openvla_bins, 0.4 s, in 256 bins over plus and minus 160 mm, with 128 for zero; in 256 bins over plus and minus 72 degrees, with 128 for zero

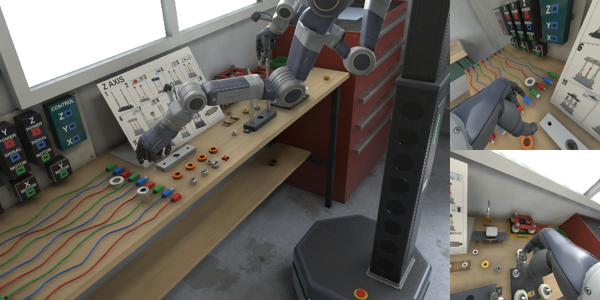R 138 -341 1512, -8 88 46, -35 -46 82, 10, tips 15 29 124, 15 62 125, 6 45 62, -10 42 56, -22 41 51. L -213 18 1205, -9 66 75, 87 -32 38, 44, tips 15 -6 124, 15 -87 126, 6 -44 74, -10 -40 67, -21 -39 60. Base. Camera 698, -8 -85 -51

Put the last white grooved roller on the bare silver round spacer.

177 134 184 128 129 128 0 128 128 128 128 128 128 128 128 128 128 128 128 128 128 128 66 157 121 127 115 120 118 128 128 128 128 128 128 128 128 128 128 128 128 128 128 128 128 128 128
